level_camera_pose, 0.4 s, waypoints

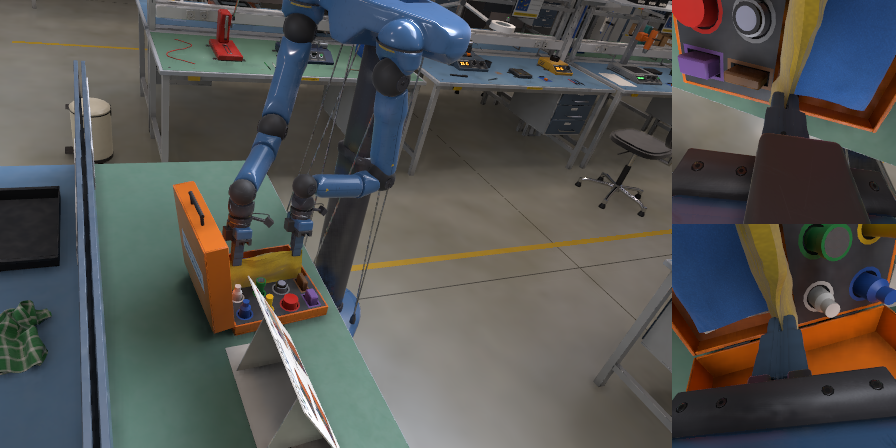R -110 1052 1263, 3 98 -20, 45 -19 -87, 2. L 66 1053 1353, 3 98 -21, -45 20 87, 2. Base. Camera 1978, 11 56 82, 98 -18 0
R473763566503598480545481413002 L516763588503598479455520587002 B500500500

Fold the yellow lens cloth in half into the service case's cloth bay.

R469768572507595471544471415001 L513768595507596471456529585000
